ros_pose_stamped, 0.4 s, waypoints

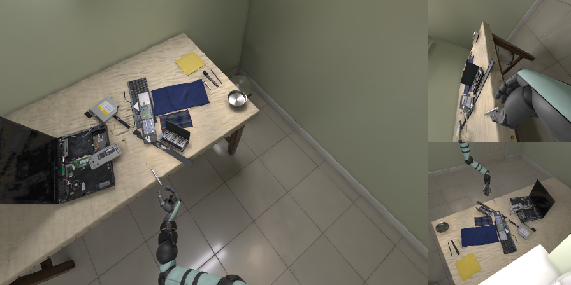R 448 96 792, 100 4 1, 4 -82 -57, 24, tips 15 28 124, 22 66 125, 5 66 125, -11 40 66, -27 38 60. Base. Camera 246 -34 1576, 30 -22 -93, -59 -81 0
pose: {position: {x: 0.4483, y: 0.0964, z: 0.7920}, orientation: {x: -0.678, y: 0.195, z: -0.672, w: 0.226}}
gripper: {position: 0.0236}
thumb: {thumb_x: 0.0148, thumb_y: 0.0276, thumb_z: 0.1239}
index: {index_x: 0.0222, index_y: 0.0665, index_z: 0.1251}
middle: {middle_x: 0.0050, middle_y: 0.0659, middle_z: 0.1249}
ring: {ring_x: -0.0113, ring_y: 0.0400, ring_z: 0.0659}
little: {little_x: -0.0271, little_y: 0.0378, little_z: 0.0597}
base: {forward: 0.0000, left: 0.0000, turn_left: 0.000}

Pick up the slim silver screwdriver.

pose: {position: {x: 0.4593, y: 0.0957, z: 0.7653}, orientation: {x: -0.672, y: 0.203, z: -0.677, w: 0.223}}
gripper: {position: 0.0237}
thumb: {thumb_x: 0.0148, thumb_y: 0.0275, thumb_z: 0.1239}
index: {index_x: 0.0222, index_y: 0.0665, index_z: 0.1256}
ring: {ring_x: -0.0113, ring_y: 0.0400, ring_z: 0.0660}
little: {little_x: -0.0271, little_y: 0.0380, little_z: 0.0599}
base: {forward: 0.0001, left: 0.0000, turn_left: 0.000}
